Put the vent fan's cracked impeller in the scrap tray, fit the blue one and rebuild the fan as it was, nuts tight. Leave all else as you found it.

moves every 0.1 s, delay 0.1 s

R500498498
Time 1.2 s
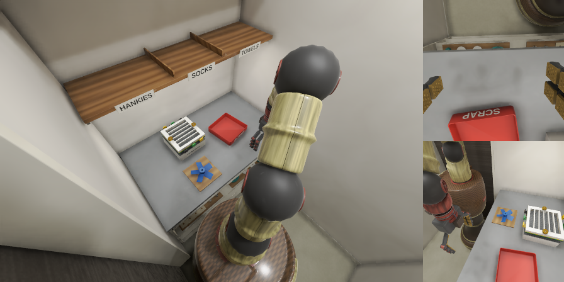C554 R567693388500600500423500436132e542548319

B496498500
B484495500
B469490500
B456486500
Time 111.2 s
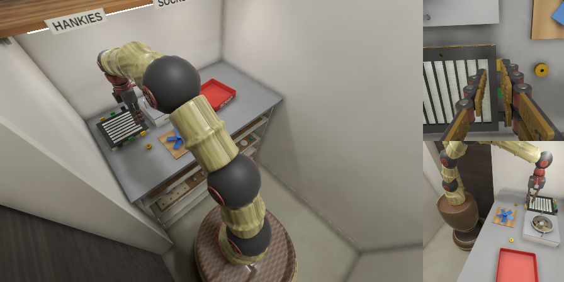C554 R415650396500600500565500424020e481552319

R538493544
R538495543
R537496542
R534495540
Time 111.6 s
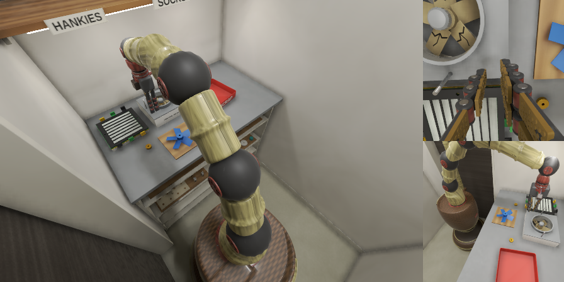C554 R429649413500600499565500424020e486554327

R529496533
R521497523
R512497512
R505497504501500500500
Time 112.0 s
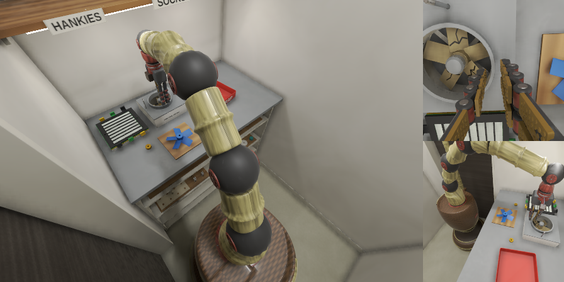C554 R438648424500600499565500424020e489557333

hold
hold
hold
hold
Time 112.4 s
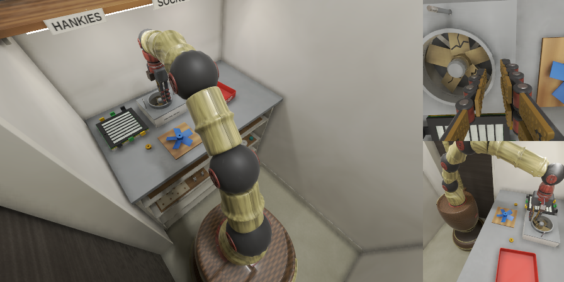C554 R438648424500600500565500424020e489557333

hold
R500498499
R499498498
hold
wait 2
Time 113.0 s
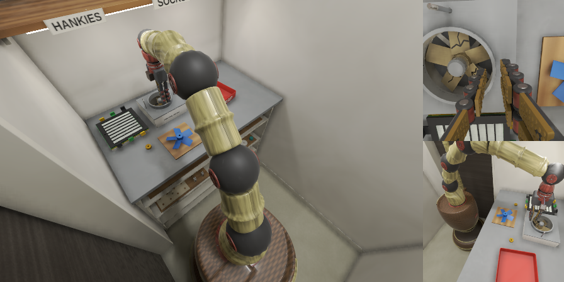C554 R438648424500600500565500424020e489557333

R501505499
R501511499
R501517499
R501518499
R501515499
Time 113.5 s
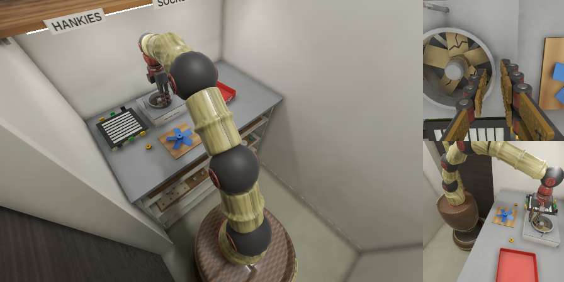C554 R438653424500600500565500424020e488558334

R501510499
hold
hold
R500498499
